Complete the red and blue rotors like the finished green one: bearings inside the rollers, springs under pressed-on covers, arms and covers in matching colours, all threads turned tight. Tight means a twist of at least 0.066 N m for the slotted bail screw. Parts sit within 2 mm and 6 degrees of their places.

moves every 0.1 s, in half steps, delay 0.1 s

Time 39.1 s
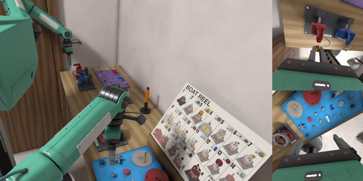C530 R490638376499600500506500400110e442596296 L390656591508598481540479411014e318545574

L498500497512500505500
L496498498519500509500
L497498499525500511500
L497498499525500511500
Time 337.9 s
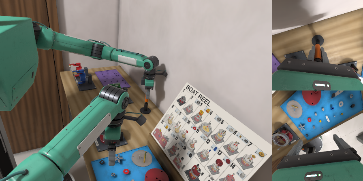C530 R490639375499600500506500400110e442596296 L529660501502600501498501400019e448609549

hold
hold
hold
hold
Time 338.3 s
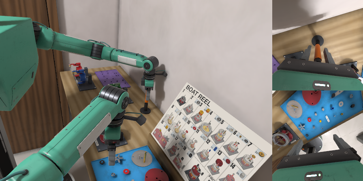C530 R490639375499600500506500400110e442596296 L530661501502600500498500400045e448610549

hold
hold
L496480500e507484500
L496460500e508478502
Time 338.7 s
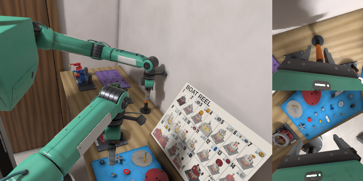C530 R490639375499600500506500400110e442596296 L530661501503600500498500400045e448610549

L498442501
L497438499500500500515
L497432499
L497430499
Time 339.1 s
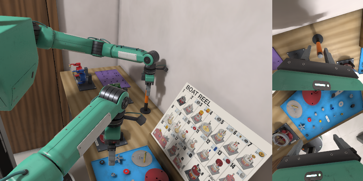C530 R490639375499600500506500400110e442596296 L529651501503600501498501400055e449605550

L498422501
L498414501
L497426499
L497446499
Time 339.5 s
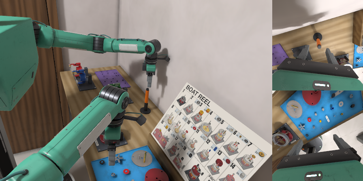C530 R490639375499600500506500400110e442596296 L529635501503600501498501400060e451599550

L498472501
L498488501
hold
hold
